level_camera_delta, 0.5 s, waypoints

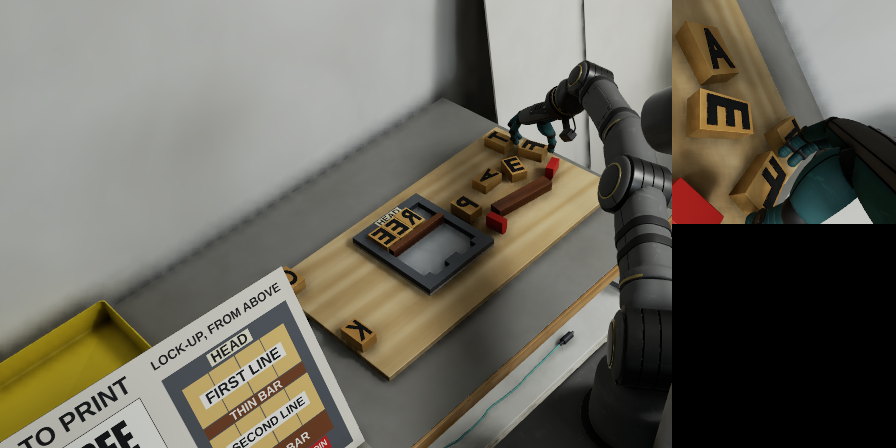R 300 1039 1351, 12 98 17, -84 0 55, 58, tips 13 4 105, 18 74 105, 3 75 105. Base. Camera 1082, -6 67 74, 100 9 0

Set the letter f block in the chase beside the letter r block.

R500509500501500500474t500506500i500492501m501490500
